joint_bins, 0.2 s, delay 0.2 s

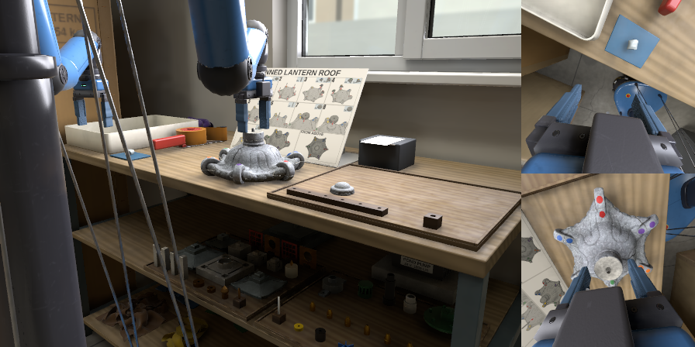R joints -18 16 94 0 -110 125, 504 -79 127, 0 0 -100, -95 30 0, 70. L joints 29 10 101 0 -111 -29, 438 414 120, 0 0 -100, 0 -100 0, 94. Torso joints 734. Base. Camera -498 -594 296, 87 43 -25, 44 -90 -1

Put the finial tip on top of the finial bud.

147 114 146 128 124 112 197 128 128 128 128 128 128 255 128 128 128 128
